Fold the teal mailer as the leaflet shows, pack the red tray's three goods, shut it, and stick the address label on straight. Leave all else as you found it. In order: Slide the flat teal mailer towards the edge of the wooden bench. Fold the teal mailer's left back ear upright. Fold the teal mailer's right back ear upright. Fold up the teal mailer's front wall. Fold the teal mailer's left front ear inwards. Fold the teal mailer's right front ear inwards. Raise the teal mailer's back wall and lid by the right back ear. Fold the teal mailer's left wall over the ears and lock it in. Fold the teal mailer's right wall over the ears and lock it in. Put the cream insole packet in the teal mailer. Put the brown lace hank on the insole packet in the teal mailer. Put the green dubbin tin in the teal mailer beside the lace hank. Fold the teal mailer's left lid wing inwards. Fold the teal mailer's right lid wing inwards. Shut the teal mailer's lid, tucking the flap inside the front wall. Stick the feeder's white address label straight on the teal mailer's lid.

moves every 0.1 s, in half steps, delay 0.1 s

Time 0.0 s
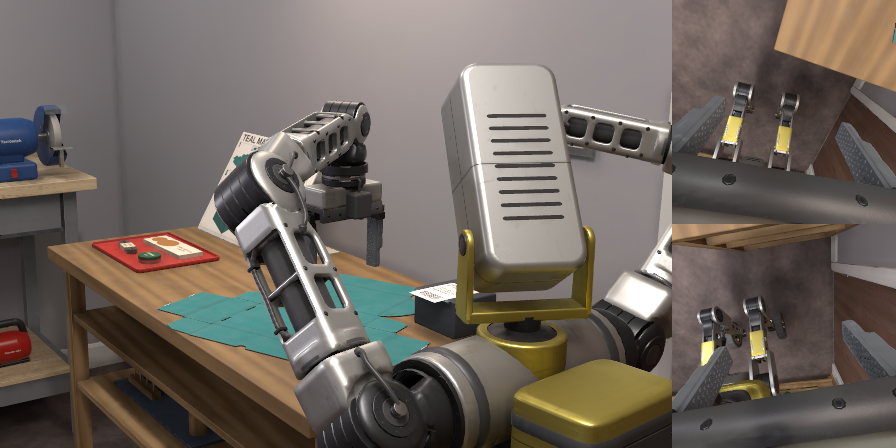C513 R576592600500600500577500564110e642553577 L506593583500600500577500564110e481552517

hold
R500496500 L500496500
R500488500e500488500 L500488500e500488500
R500478500e500476500 L500478500e500476500
R500468500e500466500 L500468500e500464500
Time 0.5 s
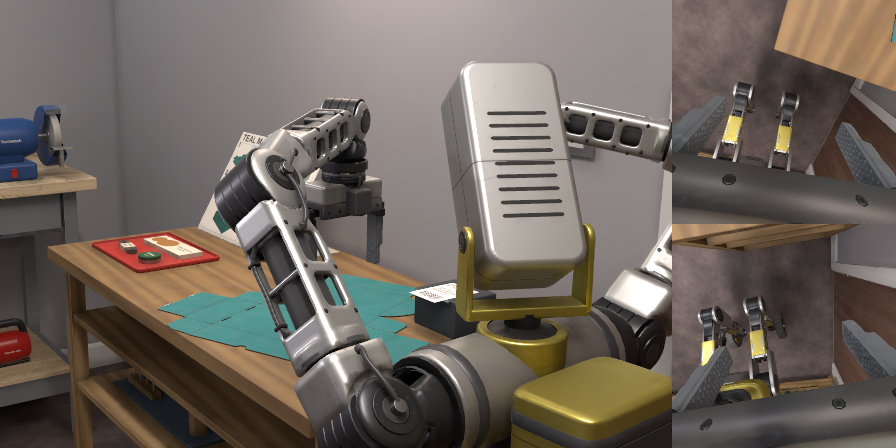C513 R576590600500600500577500564110e642552576 L506591583500600500577500564110e481551517

R500458500e500460500 L500458500e500460500
R500448500e497454499 L500448500e503456501
R500446500e496454497 L500448500e503456501
R500454500e499456498 L500454500e502458499
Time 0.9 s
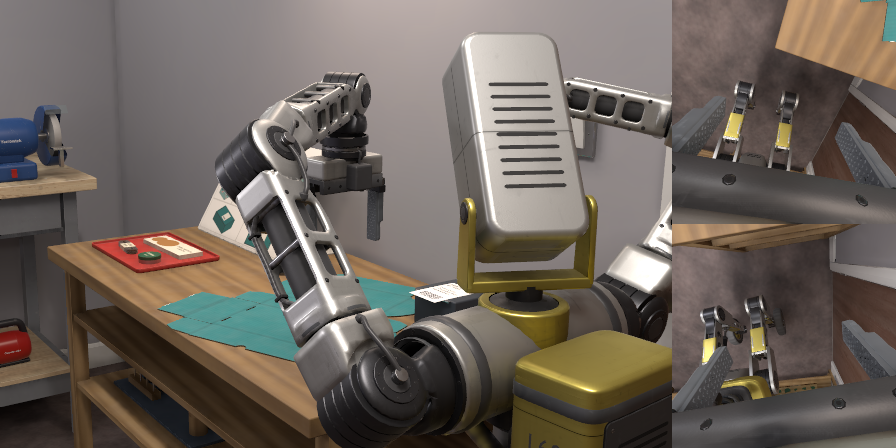C513 R576582600500600500577500564110e642543576 L505583583500600500577500564110e481542517

R500458500e500458500 L500458500e500458500
R500458500e500458500 L500458500e500458500
R500460500e501460502 L500460500e498458501
R500460500e501460502 L500460500e500458500
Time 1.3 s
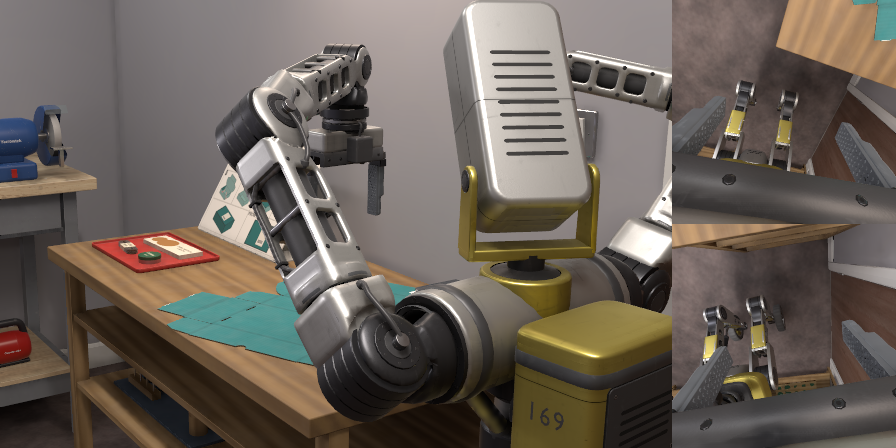C513 R576571600500600500577500564110e641534576 L505572583500600500577500564110e481533517

R500462500e500460500 L500460500e500460500
R500460500e500460500 L500458500e500460500
R500458500e500458500 L500458500e500460500
R500460500e500458500 L500462500e500458500
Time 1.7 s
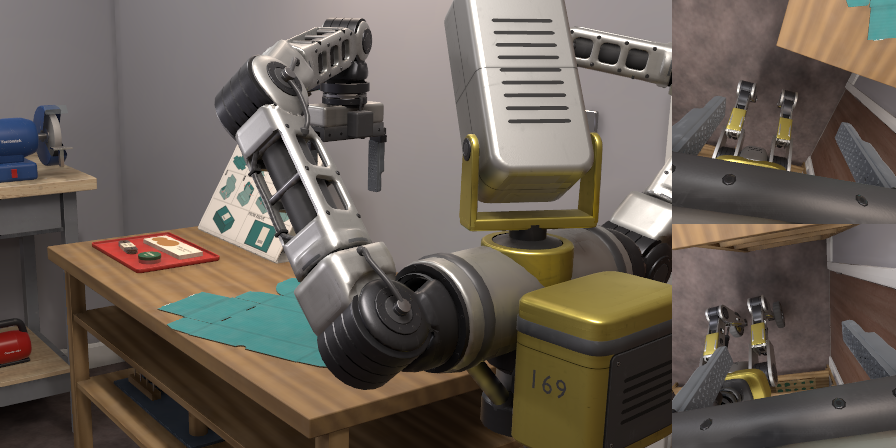C513 R576563600500600500577500564110e641525576 L505565583500600500577500564110e481524517

R500460500e500458500 L500460500e500458500
R500460500e500458500 L500458500e500458500
R500460500e500458500 L500458500e500458500
R500460500e500458500 L500460500e500458500
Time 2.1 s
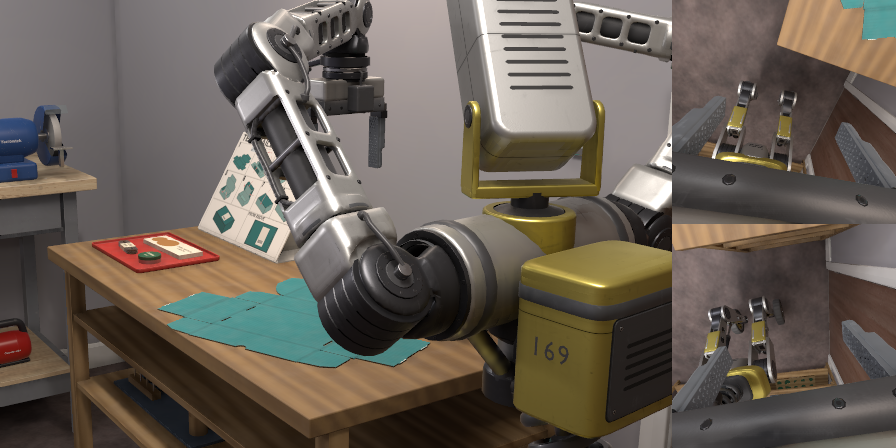C513 R575553600500600500577500564110e641516576 L505555583500600500577500564110e481515517

R500458500e500458500 L500460500e500458500
R500460500e501460502 L500460500e498460501
R500468500e504462503 L500468500e496460500
R500478500e504470503 L500478500e496468500
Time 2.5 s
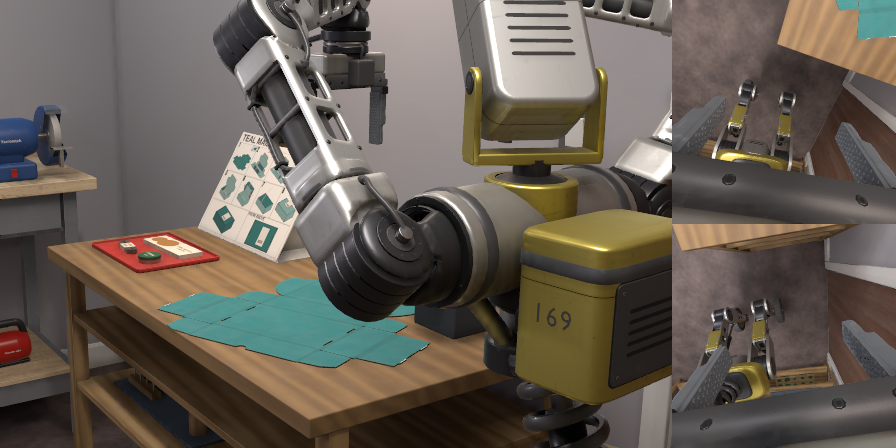C513 R576545600500600500577500564110e641507576 L506546583500600500577500564110e481507517

hold
hold
hold
hold
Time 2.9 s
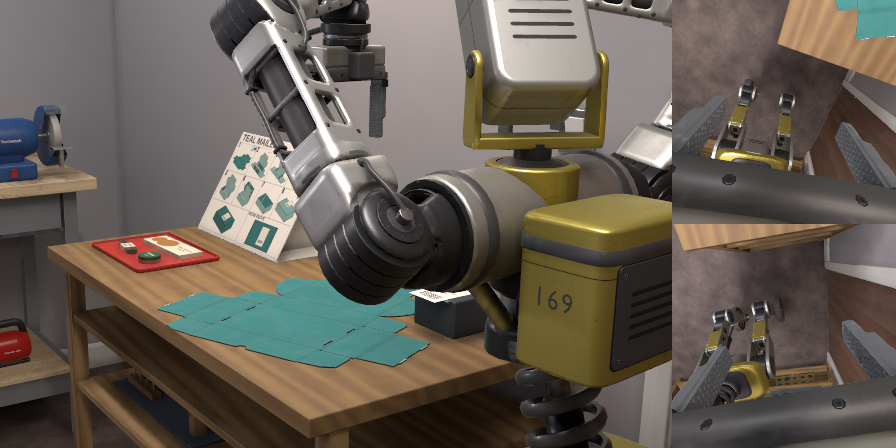C513 R576543600500600500577500564110e642504577 L505545583500600500577500564110e480503517

hold
R500498500
B500500503
B500500510
B500500519
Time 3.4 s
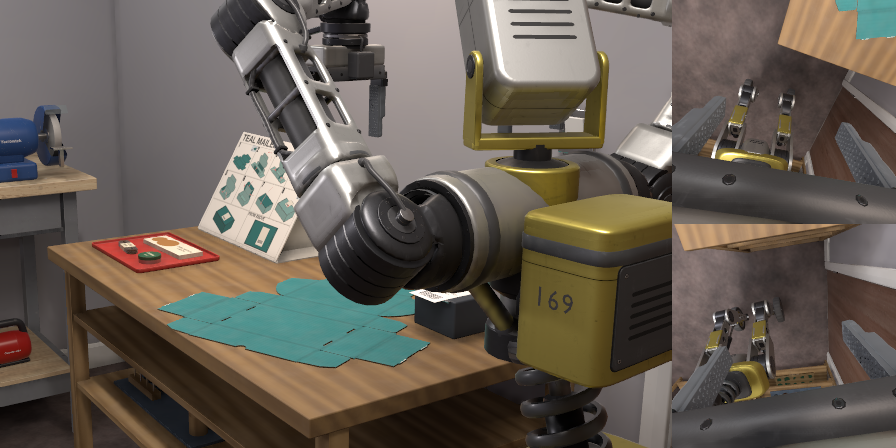C513 R575543600500600500577500564110e642504577 L505544583500600500576500564110e481503516

B500500528
B500500537
R498500501 L497500499 B500500544
B500500551
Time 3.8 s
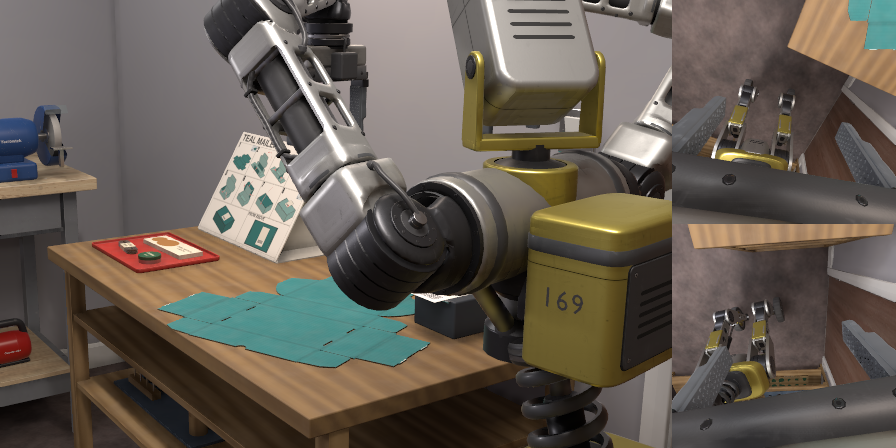C513 R566543601500600500570500571110e635504583 L498544577500600500570500571110e480503510

B500500558
B500500565
R499500498 B500500570
L499498498 B500500574
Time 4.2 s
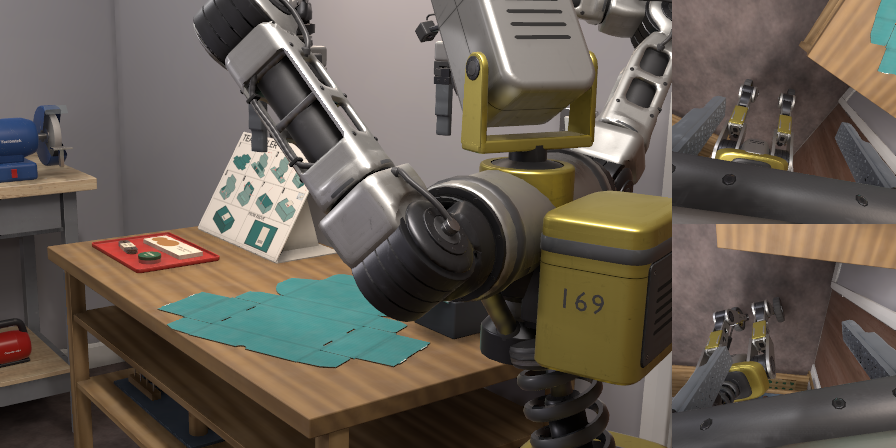C513 R547543600500600500557500582110e620504594 L485544564500600500556500583110e479503496

B500500577
B500500580
B500500582
B500500584
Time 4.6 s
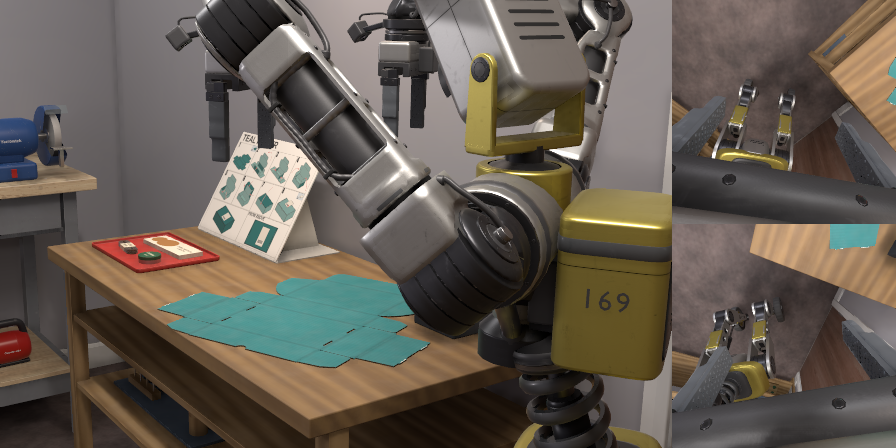C513 R528543595500600500539500592110e597503604 L473544547500600500539500592110e482503476

B500500584
B500500582
B500500580
B500500577
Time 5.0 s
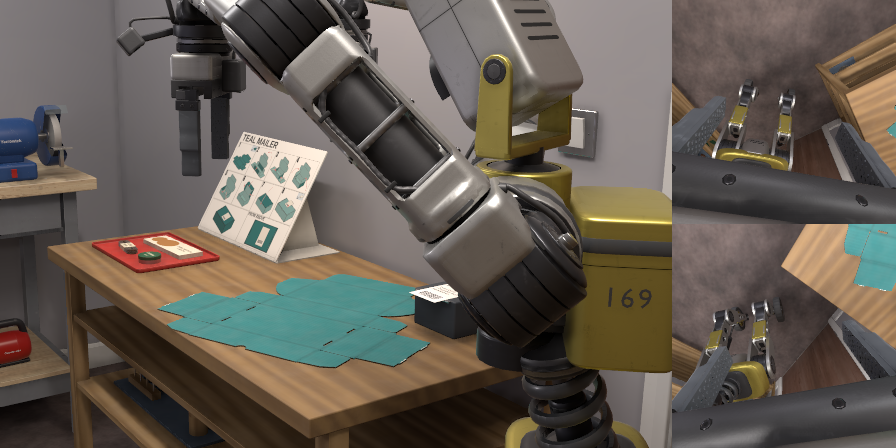C513 R503543581500600500512500599110e571503610 L464544520500600500512500599110e491503457

B500500574
B500500569
B500500564
L501500502 B500500558
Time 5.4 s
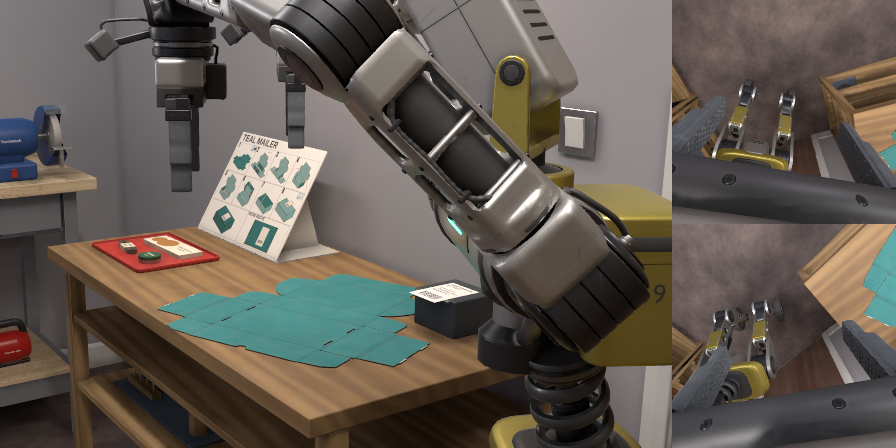C513 R487543566500600500490500600110e546503609 L462544498500600500490500599110e502503442

B500500551
B500500543
B500500535
B500500528
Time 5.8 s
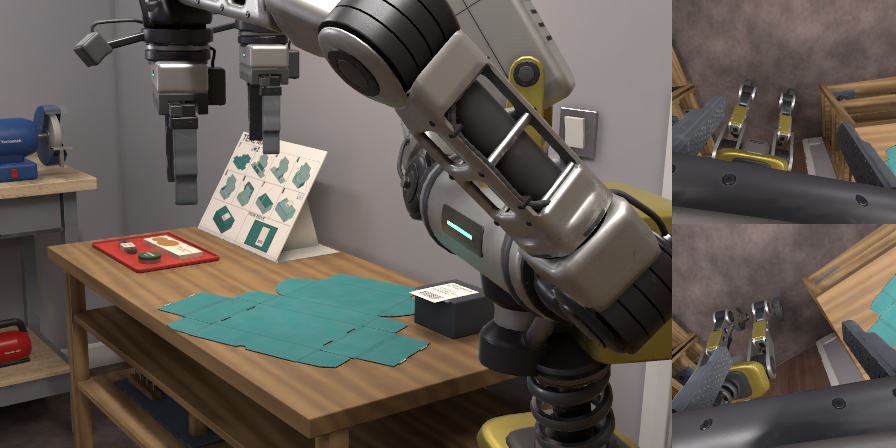C513 R478543555500600500476500597110e530503605 L464544484500600500476500597110e512503434

R501500502 B500500519
L499500503 B500500510
B501500502
B504500496
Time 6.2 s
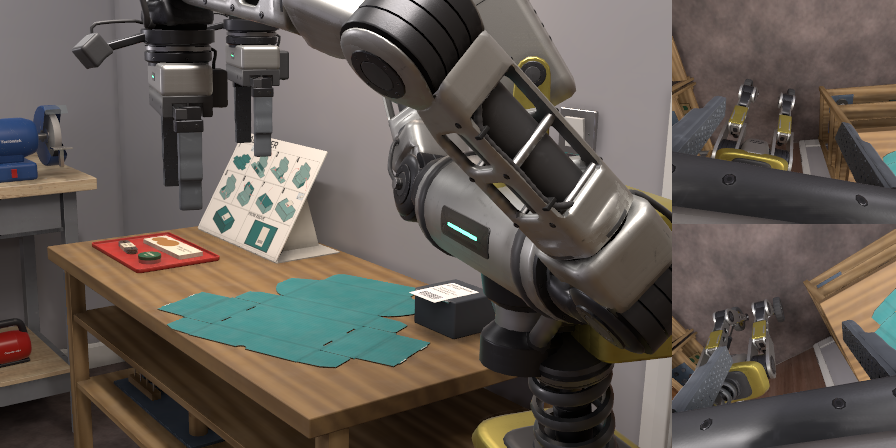C513 R476543551500600500471500596110e523504602 L464544479500600500471500596110e516503431

B509500492
R498500501 B514500489
B518500485
B523500481
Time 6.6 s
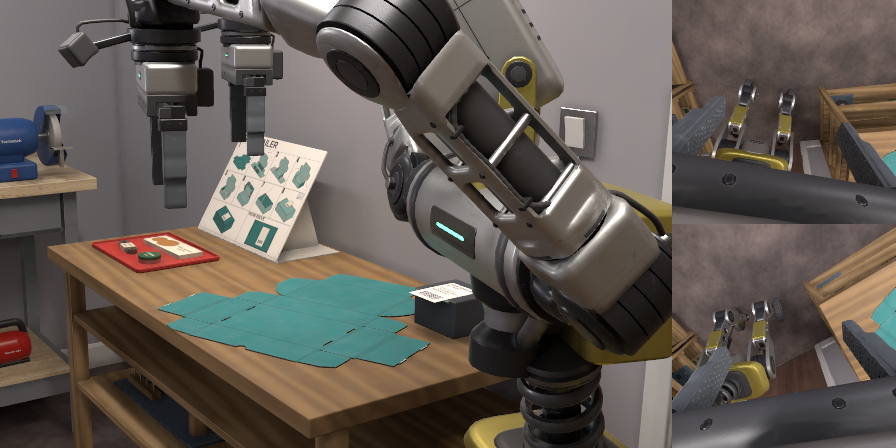C513 R473543552500600500474500597110e522504602 L460544481500600500473500596110e511503431

B527499477
B532499473
B536499469
B540499465
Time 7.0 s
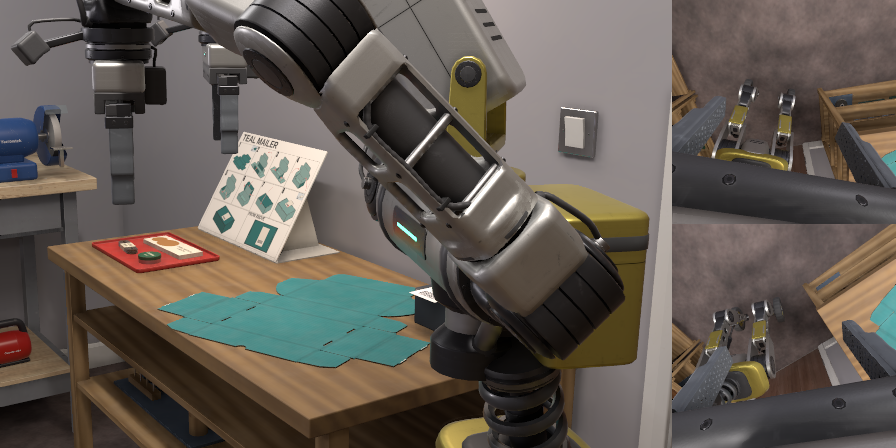C513 R465543555500600500481500598110e518504602 L447544485500600500481500598110e496503432

R500500500 B544498462
L499500503 B548498459
B551498457
B555498454
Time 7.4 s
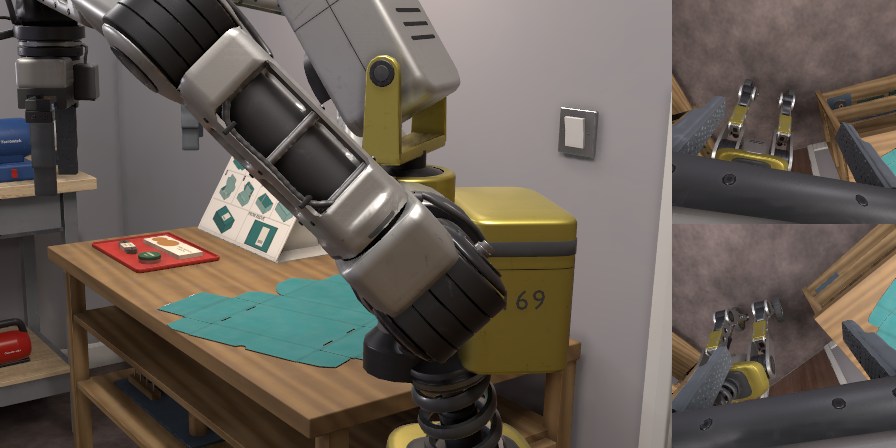C513 R453543562500600500492500600110e512504602 L427544495500600500492500600110e470503435

B558497451
B561497448
B563497445
B566497443
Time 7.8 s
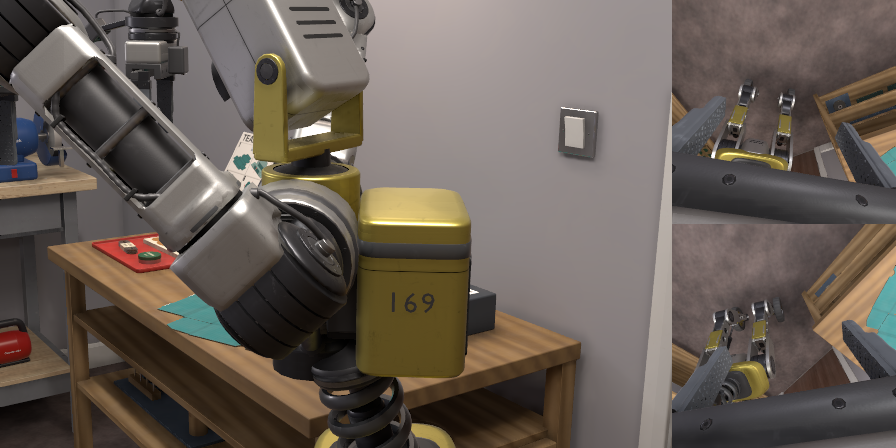C513 R441543570500600500505500600110e503504603 L406544507500600500505500600110e438503444

B568496442
B570496440
B572496438
R501500502 B574496437
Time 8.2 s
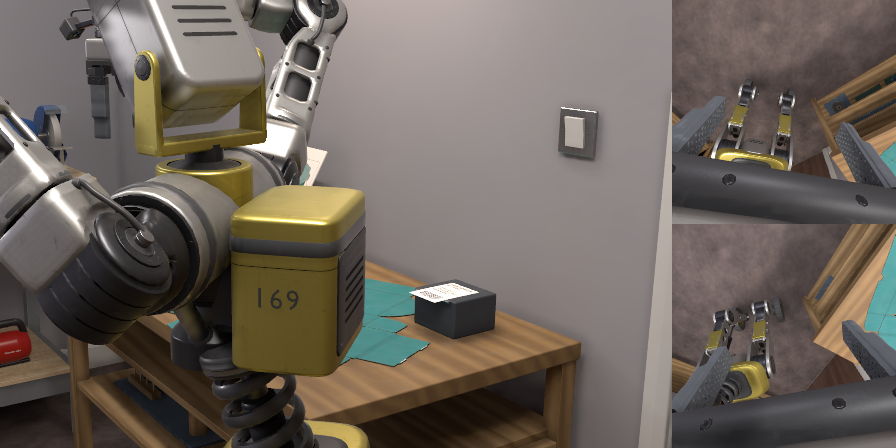C513 R426543584500600500523500597110e494504606 L381544528500600500522500597110e402503461

B575496436
B575495436
B576495435
B576495435
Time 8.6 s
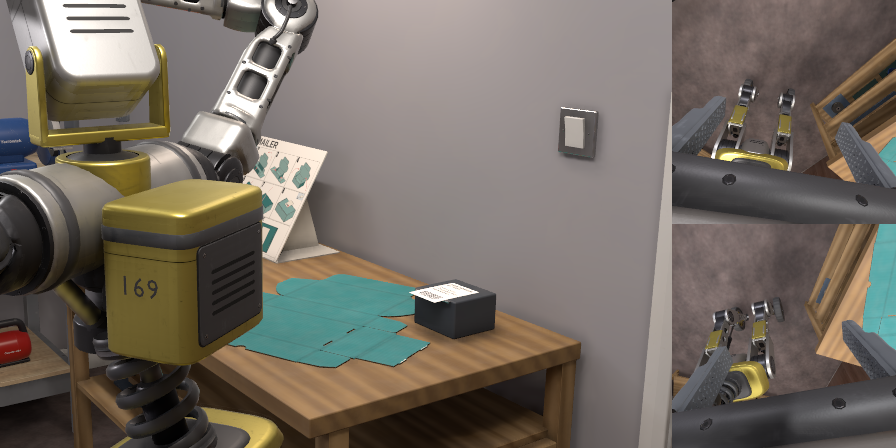C513 R412543605500600500543500590110e483504611 L356544560500600500543500590110e366503486

B576496435
B576496435
B576496435
B575495436
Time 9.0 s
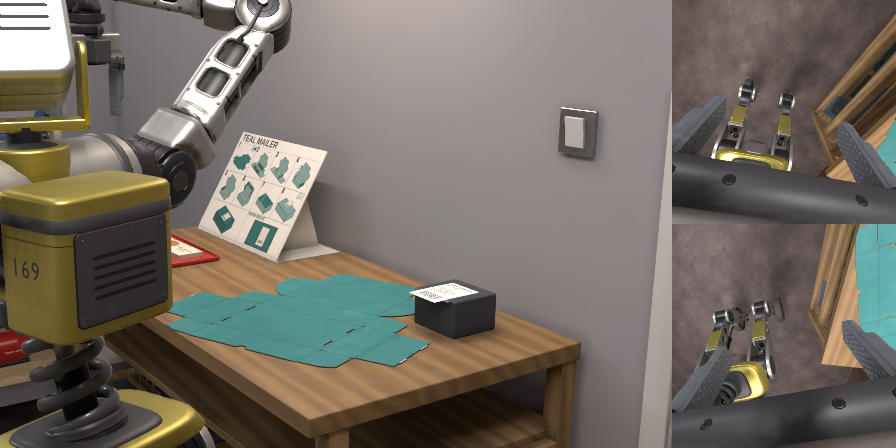C513 R404543623500600500558500582110e474504618 L341544588500600500557500582110e334503518

B573496437
B571496439
L502500499 B570496440
B568496442
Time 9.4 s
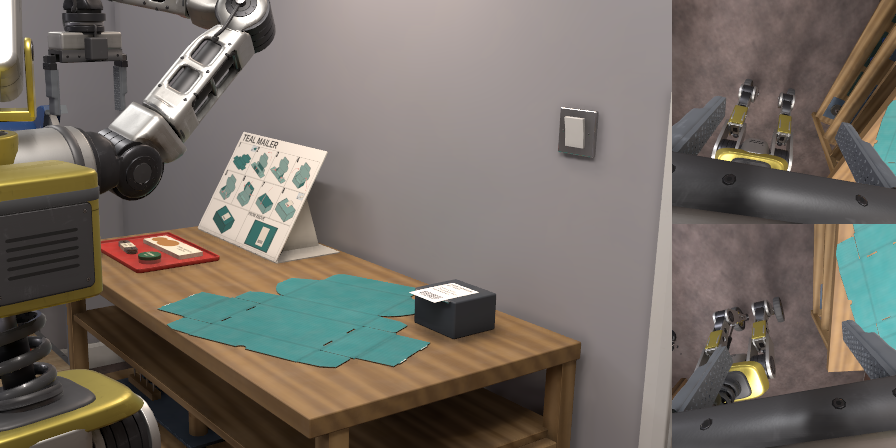C513 R399543645500600500572500569110e467504626 L330544622500600500572500570110e311503554

B566497443
B564497446
B561497448
B557497451
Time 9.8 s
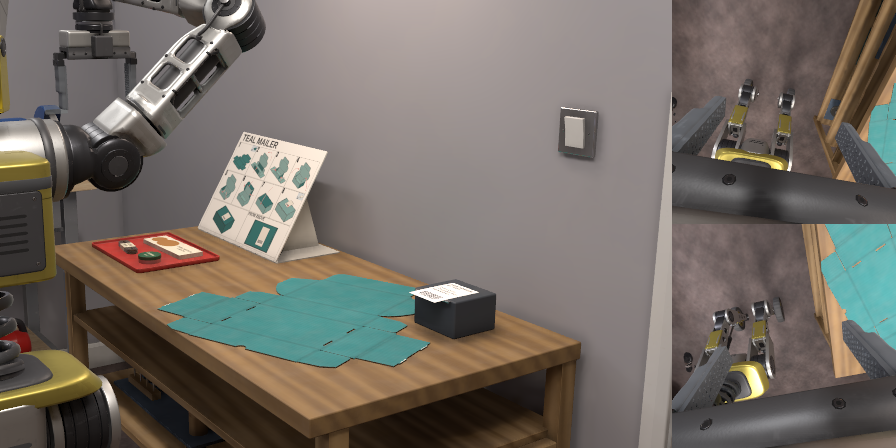C513 R398543667500600500584500555110e462504635 L326544658500600500584500555110e296503591

B554498453
B551498456
B548498459
B544499463
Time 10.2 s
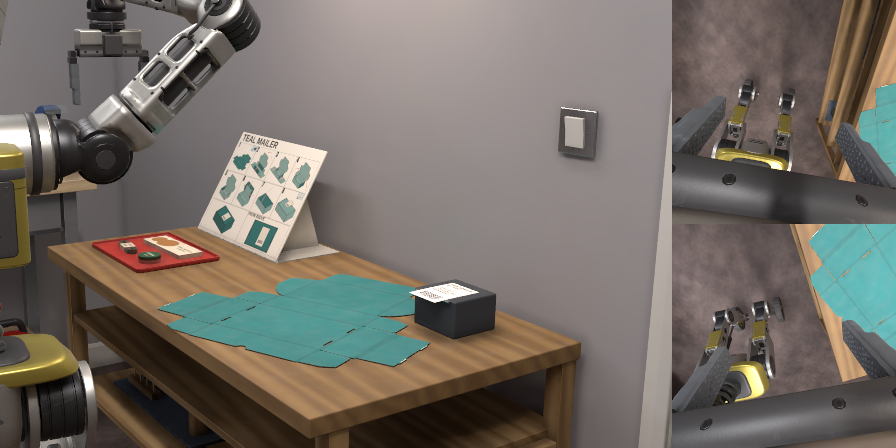C513 R400543681500600500590500544110e459504642 L328544681500600500590500544110e288503622

B540499466
B535499470
L499500498 B531499473
R500500500 B527500477
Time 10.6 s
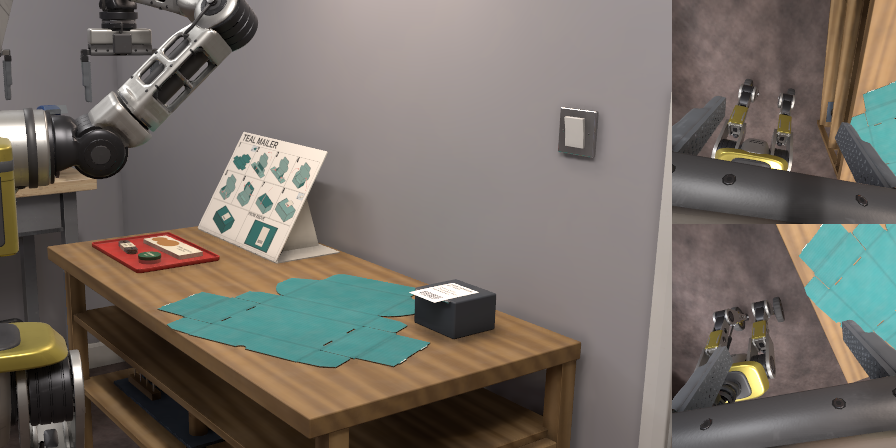C513 R403543694500600500594500533110e457504648 L331544702500600499594500534110e285503646

B523500481
B518500485
B513500489
B508500493
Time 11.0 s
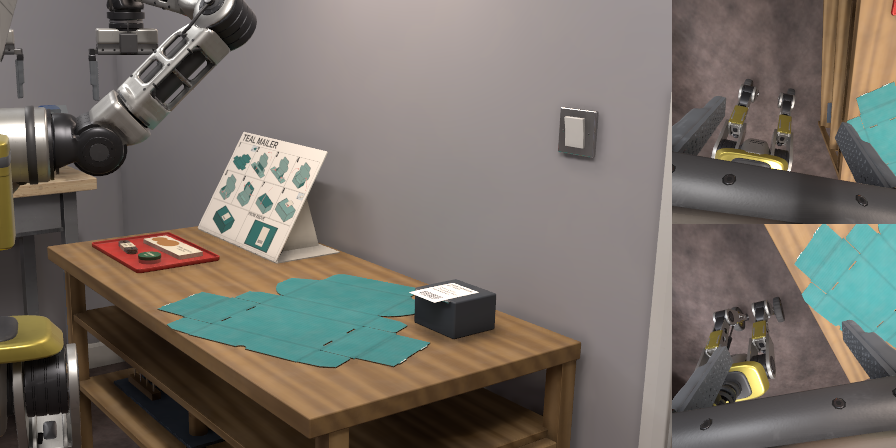C513 R404543700500600500596500528110e456504652 L333544712500600499596500529110e284503660

R499500498 L499498498 B504500496
hold
hold
hold
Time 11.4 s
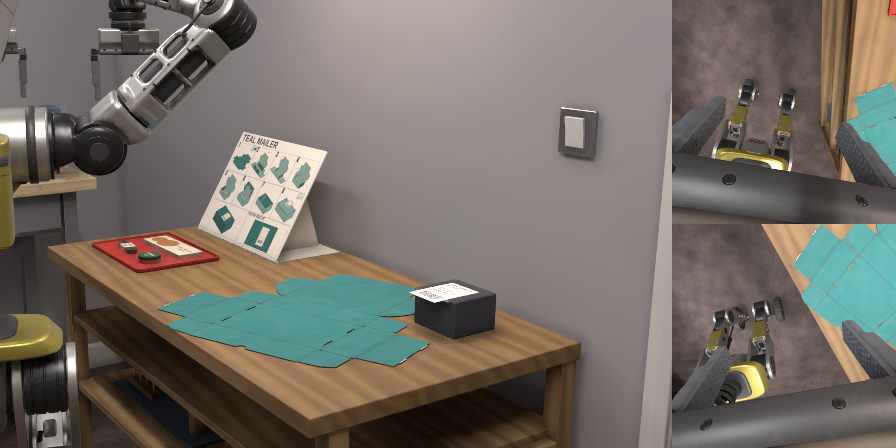C513 R405543701500600500596500527110e456504653 L334544713500600500596500528110e284503663

hold
hold
B507500500
B521500500
B536500500
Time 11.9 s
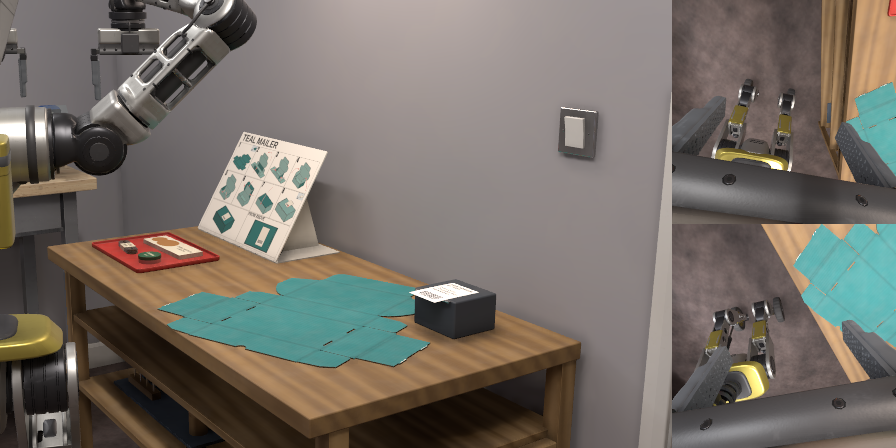C513 R405543701500600500596500527110e456504653 L334544714500600500596500528110e284503663

B543500500
B540500500
B526500500
B509500499
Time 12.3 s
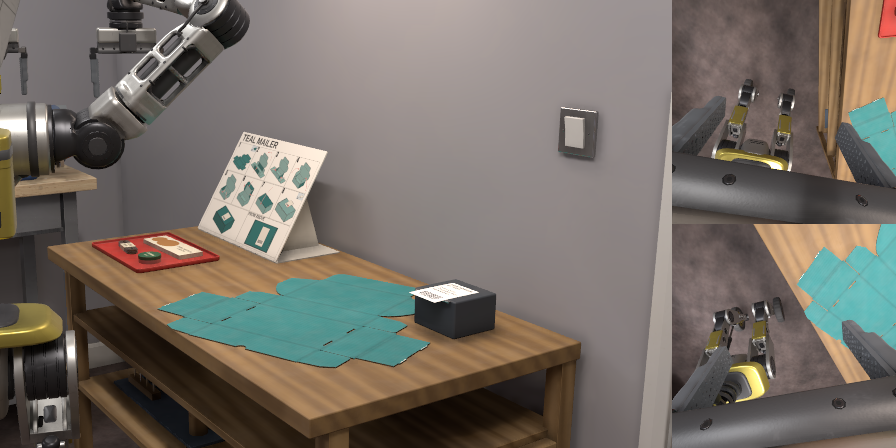C513 R400543718500600500596500527110e451504669 L329545730500600499596500528110e279503679

B500500494
B499500486
B501500478
L500502504 B502500470
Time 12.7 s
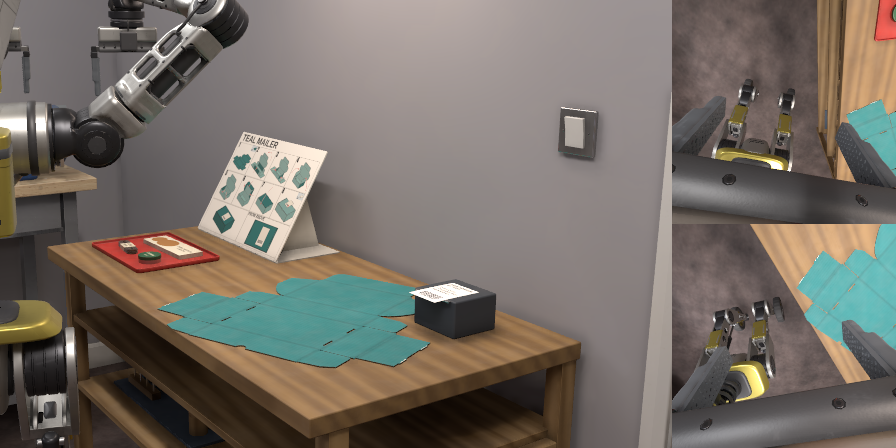C513 R401543718500600500597500526110e451504669 L330544732500600500597500526110e280503683

R502500499 B503500461
B504500454
B505500447
L501500502 B506500441
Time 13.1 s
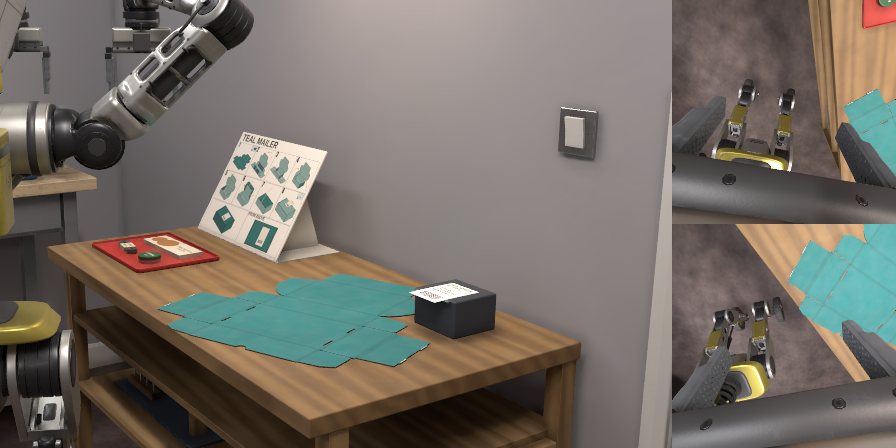C513 R410543713500600500599500515110e454504659 L341544735500600500599500515110e285503691

B506500435
L502500499 B506499430
R502500499 B506499425
B506499422
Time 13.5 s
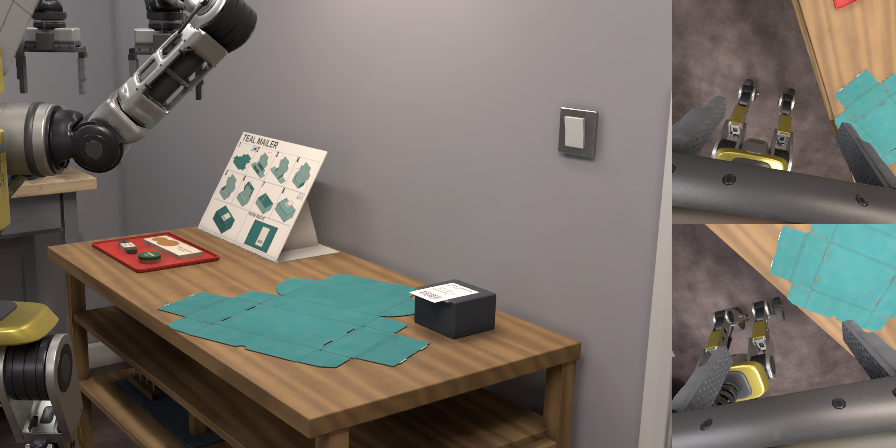C513 R423543702500600500600500496110e457504640 L360544737500600500600500496110e297503704

B507500420
B507500418
L500500500 B507500416
B507499416
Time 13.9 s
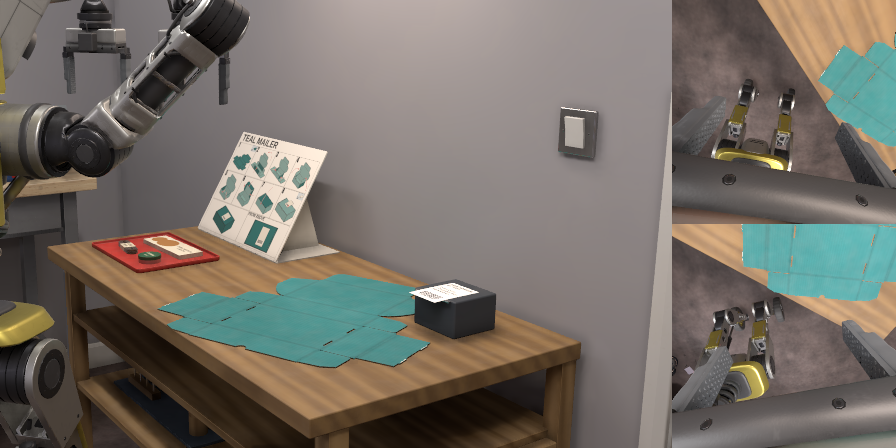C513 R437543685500600500596500472110e455504617 L384544734500600500596500472110e315503717

B507499417
B507499418
B507500420
B506500424
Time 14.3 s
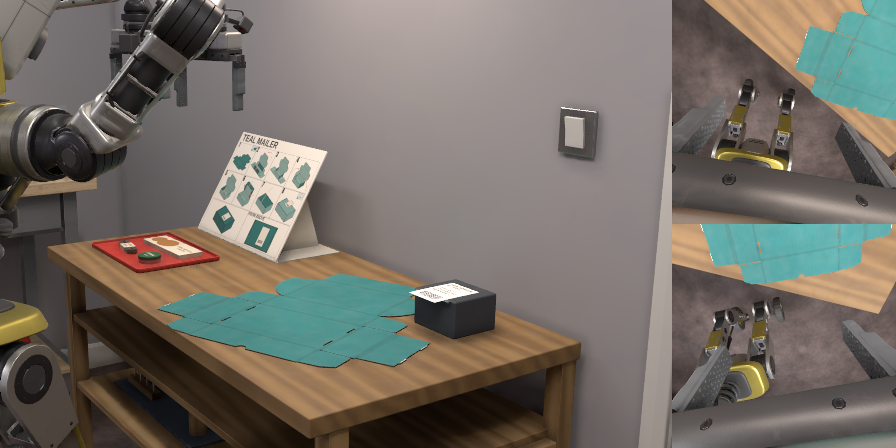C513 R446543667500600500588500452110e448504594 L405544726500600500588500452110e337503725

B506500428
B506499433
B505499438
B504500445
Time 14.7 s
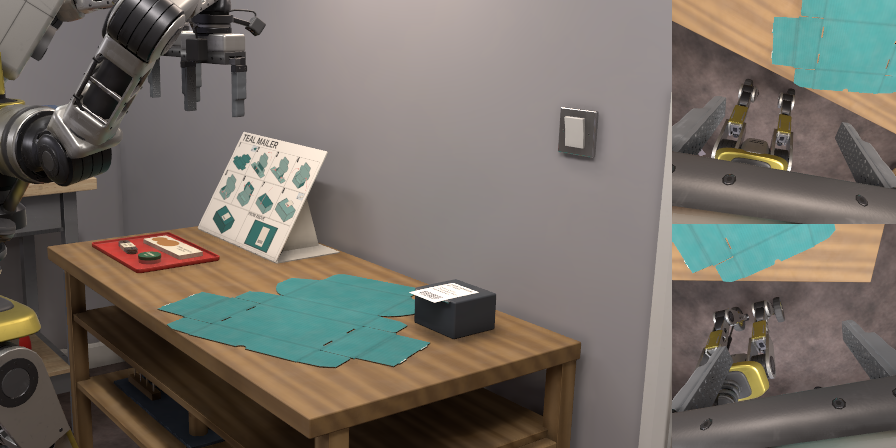C513 R451543645500600500573500432110e436504576 L425544712500600500573500432110e356503728

B504500451
B504500458
R499500503 L499500503 B503500466
B502500474
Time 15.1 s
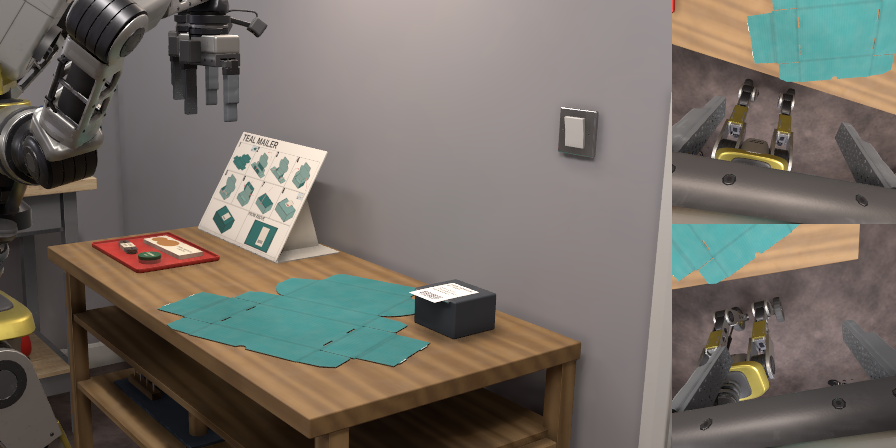C513 R451543631500600500562500422110e426504565 L436544701500600500562500422110e370503727

B501500482
B501500490
R501500502
hold
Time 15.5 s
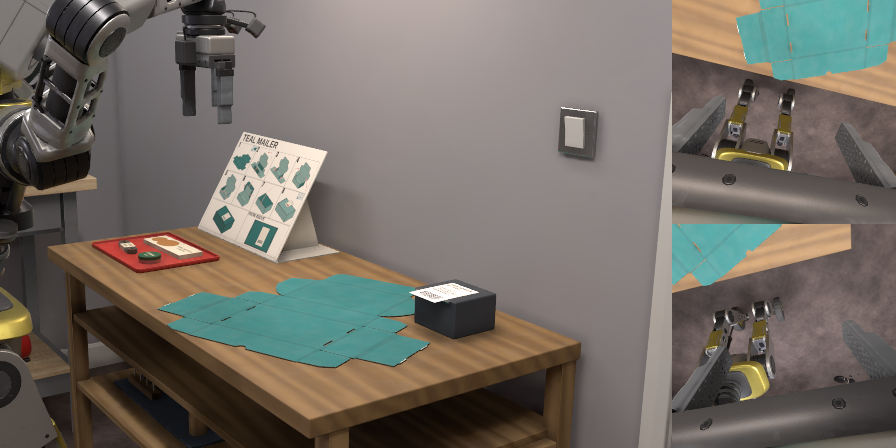C513 R451543625500600500557500418110e422504561 L439544697500600500558500418110e375503727

hold
hold
L500500500
hold
hold
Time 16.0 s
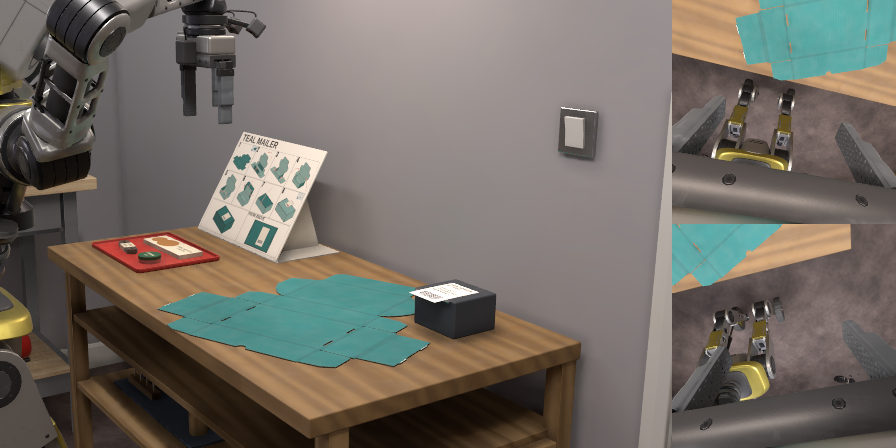C513 R451543626500600500557500418110e422504561 L439544697500600500558500418110e375503727

hold
L504502503501500497500
L509508509502502495500
L516514514503504494500
L525518521504506491500
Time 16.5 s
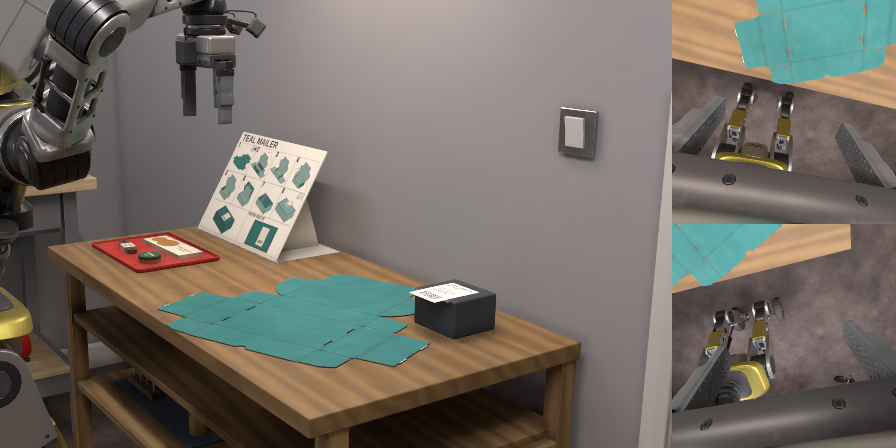C513 R451543626500600500557500418110e422504561 L441545698502600501557499418110e375503728

L530522527504508486500
L536526533505510484500
L540530537508514482500
L545536542511516478500e498512522
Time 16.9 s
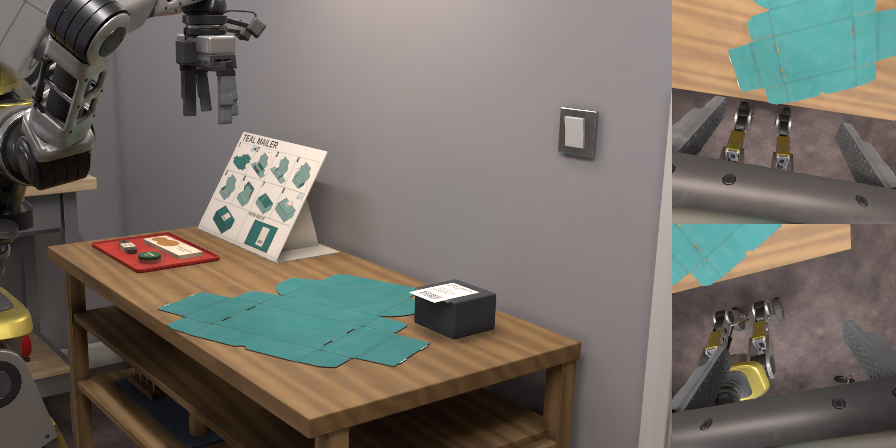C513 R451543626500600500557500418110e422504561 L448550704512599504551497414110e376505731

L550538546512520476500e495512525
L551540550514524475500
L552542551517528473500
L552544551519532472500
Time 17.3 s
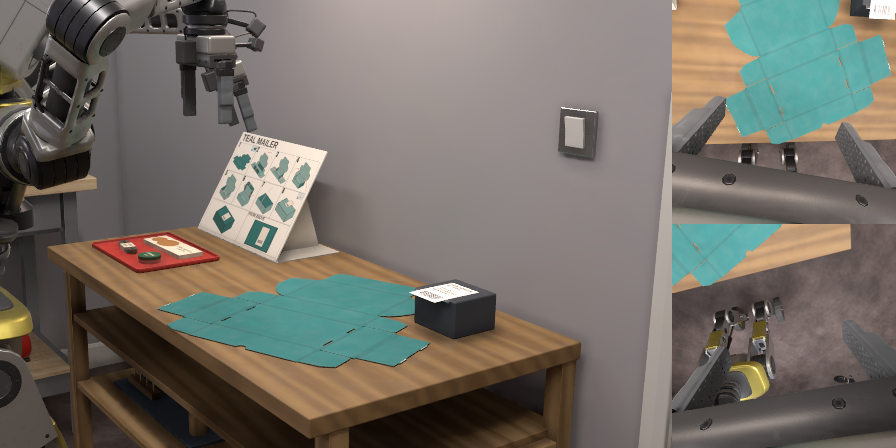C513 R451543626500600500557500418110e422504561 L458559714531595510536498407110e375508736

L552544547522538473500
L549546542523544472500e491528534
L545548533527548470500
L539548522529554469500
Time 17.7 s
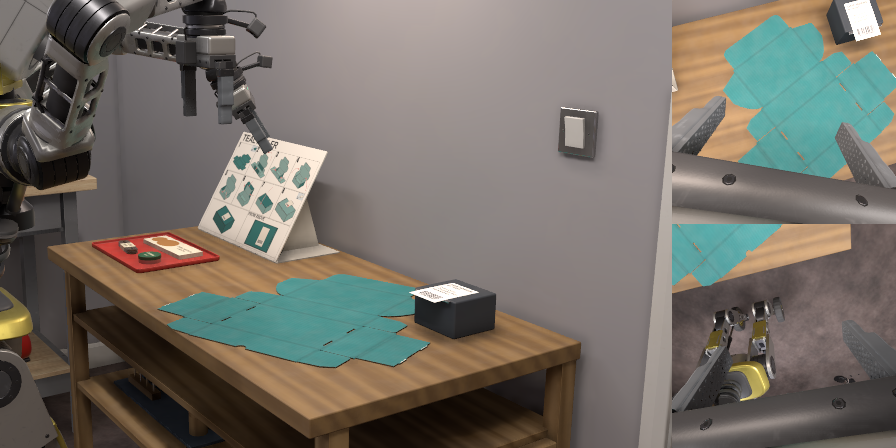C513 R451543626500600500557500418110e422504561 L469569724553584512508509401110e374515744

L534546509530562468500
L531536495536568465500
L530518479541570462500
L528498467546570459500
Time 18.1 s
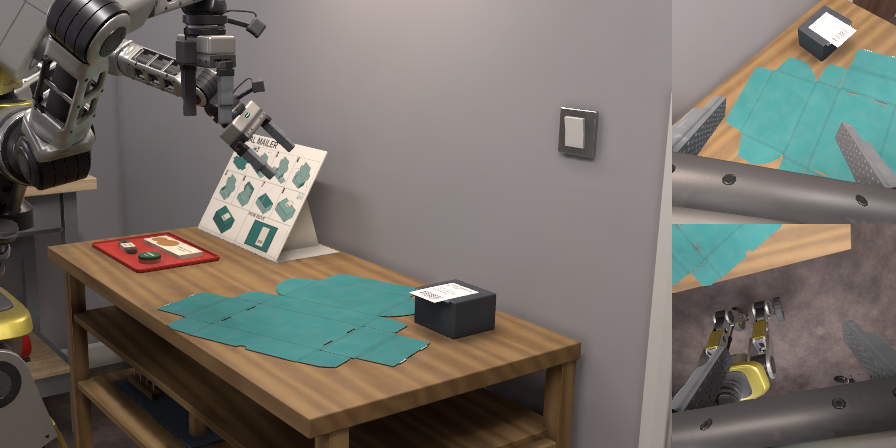C513 R451543626500600500557500418110e422504561 L477577725575566500468536412110e372523752

L528478460553570456500
L527466456560568454500
L521462450563566453500
L512464446567566451500
